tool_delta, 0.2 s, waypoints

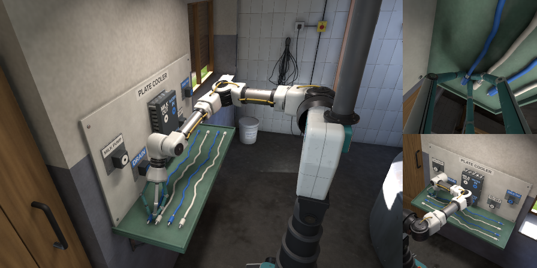R -223 769 688, -14 92 -37, 95 2 -31, 15, tips 0 -17 200, 3 7 199, -14 8 200. Base. Camera 782, -2 50 86, 100 4 0

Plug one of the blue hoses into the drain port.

R500501501500500500496t500509499i492498502m501500500 B500500500
